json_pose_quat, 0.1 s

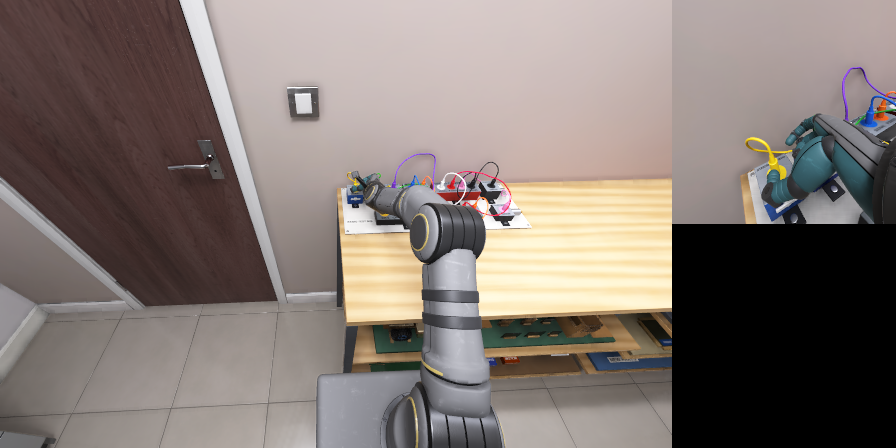R 732 54 76, 59 56 -58, 69 -72 1, 26, tips 13 13 93, 13 66 93, 6 37 58. Base. Camera 20 156 645, 68 -3 -73, -4 -100 0
{"arm": {"position": [0.732, 0.054, 0.076], "rotation": [0.168, -0.824, -0.334, -0.426], "gripper": 0.026, "thumb": [0.013, 0.013, 0.093], "index": [0.013, 0.066, 0.093], "middle": [0.006, 0.037, 0.058]}, "base": [0.000, 0.000, 0.000]}

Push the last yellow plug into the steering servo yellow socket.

{"arm": {"position": [0.707, 0.043, 0.130], "rotation": [0.172, -0.821, -0.360, -0.410], "gripper": 0.039, "thumb": [0.013, 0.007, 0.093], "index": [0.012, 0.080, 0.091], "middle": [0.005, 0.037, 0.062]}}
